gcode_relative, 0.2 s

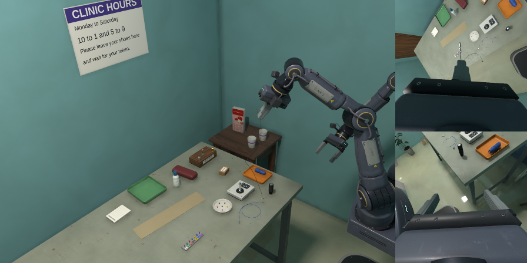R 419 -66 953, 22 72 -65, 89 -42 -16, 110. L 470 432 1380, 42 24 -87, -54 -71 -46, 0. Base. Camera -234 1369 1994, 66 -56 -50, -68 -73 -7

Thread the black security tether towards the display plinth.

T2 G91 G1 X0.0 Y0.6 Z-0.2
M100 (base) 2.8 -2.7 0.1
